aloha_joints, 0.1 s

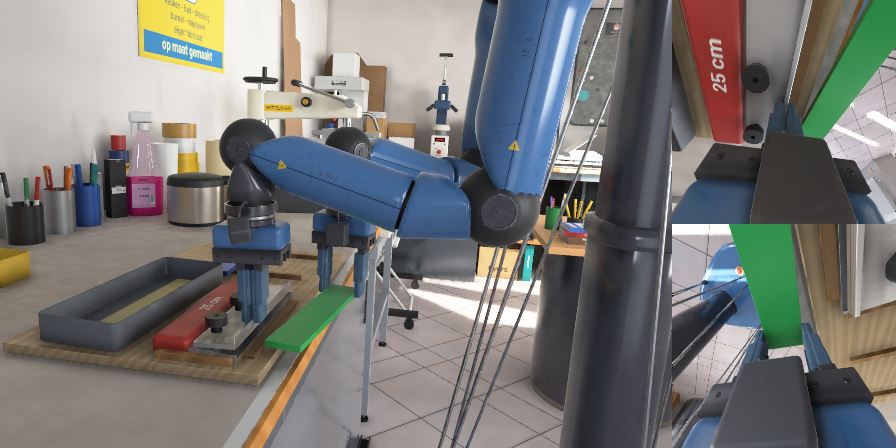R joints -46 -1 106 -1 -105 -36, 323 32 46, 0 -1 -100, 99 -15 0, 49. L joints -2 -1 108 0 -109 -88, 414 205 54, -4 0 -100, -100 0 4, 6. Torso joints 824. Camera 180 882 323, 18 -96 -20, -98 -19 4
[-0.031, -0.024, 1.877, 0.001, -1.896, -1.544, 0.06, -0.800, -0.017, 1.843, -0.009, -1.833, -0.627, 0.52, 0.824]

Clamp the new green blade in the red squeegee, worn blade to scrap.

[-0.032, -0.023, 1.880, 0.001, -1.897, -1.542, 0.00, -0.807, 0.034, 1.775, -0.002, -1.808, -0.618, 0.42, 0.824]
